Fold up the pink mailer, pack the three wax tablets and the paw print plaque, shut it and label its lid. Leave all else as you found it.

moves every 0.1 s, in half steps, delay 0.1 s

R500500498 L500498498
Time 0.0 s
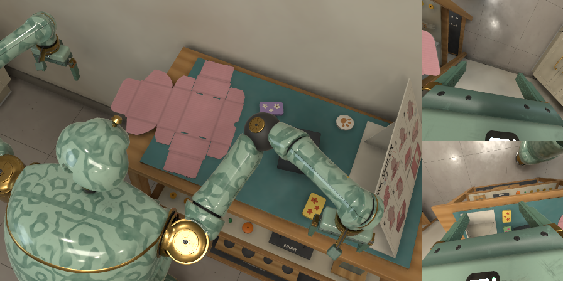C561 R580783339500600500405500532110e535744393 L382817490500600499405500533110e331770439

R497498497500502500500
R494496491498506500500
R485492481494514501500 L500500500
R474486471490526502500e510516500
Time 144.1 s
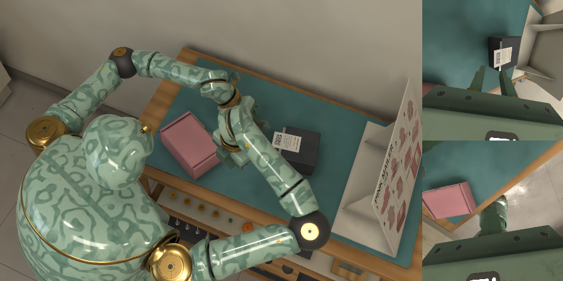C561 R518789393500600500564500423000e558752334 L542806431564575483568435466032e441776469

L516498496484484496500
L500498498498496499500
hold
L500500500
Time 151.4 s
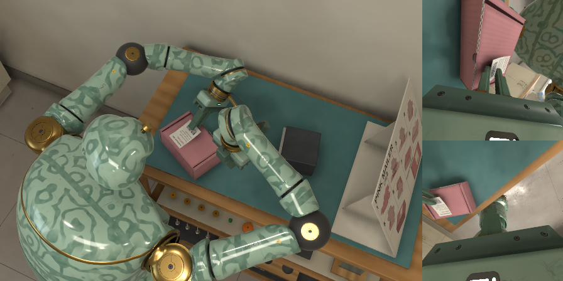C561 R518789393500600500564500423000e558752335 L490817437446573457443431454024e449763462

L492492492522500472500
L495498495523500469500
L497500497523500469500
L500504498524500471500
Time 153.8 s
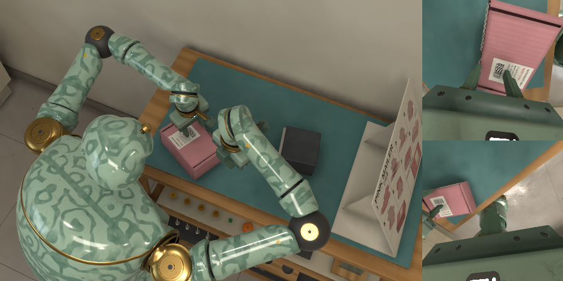C561 R518789393500600500564500423000e558752334 L492819438509599507422511438058e427760475

L502502501499500502500
L498480500495500505500
L489460497492500510488
L465464474492500510500
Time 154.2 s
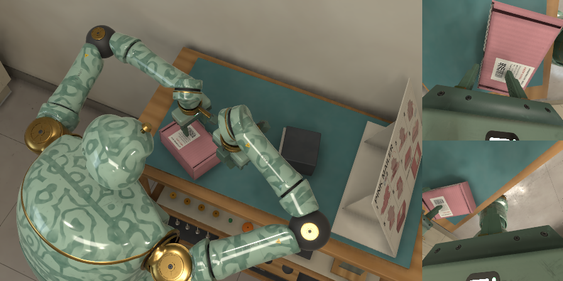C561 R518789393500600500564500423000e558752335 L492817438505600504422507438059e427760475

L446488456494500508500
L456516466495500505500
L482532486
L497534497500500500500
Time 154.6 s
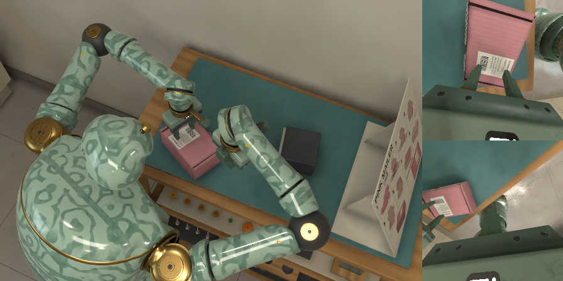C561 R517789393500600500564500423000e558752334 L484816432500600500422500438047e425758476

L500526498
L498518499500500500500
L498510500497500505500
L500510500494500508500
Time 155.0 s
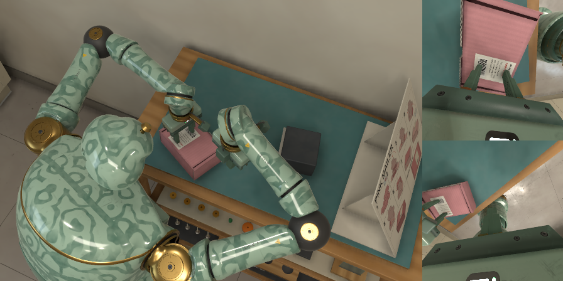C561 R517789393500600500564500423000e558752334 L484820432500600500422500438047e425761476

L500508500495500505500
L498492500501500498500
L498480500506500492467
L500478500
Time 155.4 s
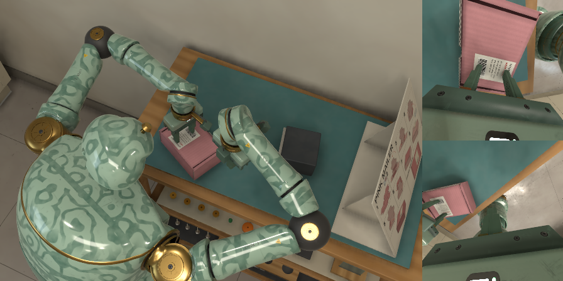C561 R518789393500600500564500423000e558752335 L484819432498600498422497438045e426761476

L500488498
L500498500
L500504500
L500512500
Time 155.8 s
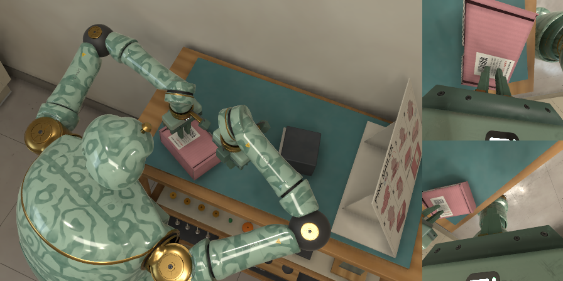C561 R518789393500600500564500423000e558752335 L484817432500600500422500438014e425759476

L500518498
L498518499
L498512500
L500508500
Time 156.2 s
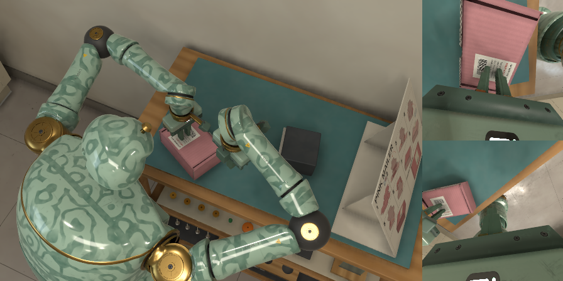C561 R518789393500600500564500423000e558752335 L484820432500600500422500438014e426761476

L500506500
L498492500
L498476500
L500458498
